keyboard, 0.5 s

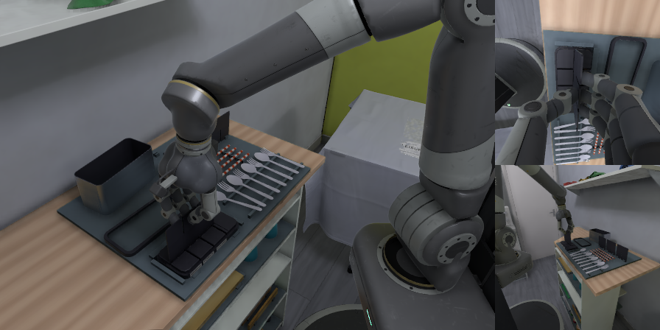R -104 555 568, -11 99 8, -81 -13 57, 0, tips 0 -9 175, 30 11 177, 0 11 177, -30 11 177. Base. Camera 681, 1 60 80, 100 -2 0

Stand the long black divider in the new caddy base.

> f17
